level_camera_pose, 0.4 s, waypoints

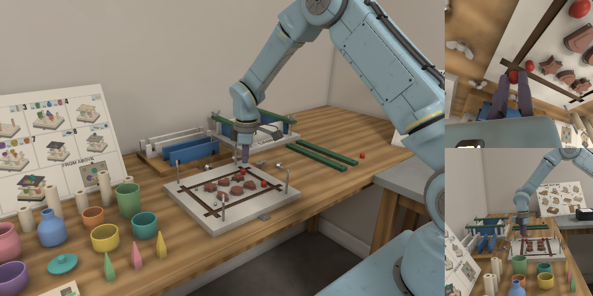R 65 389 844, 0 100 0, -17 0 -99, 15. Camera 1251, 0 39 92, 100 1 0
R516597461500600500483500401015

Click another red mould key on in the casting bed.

R492597440500600499484499401000
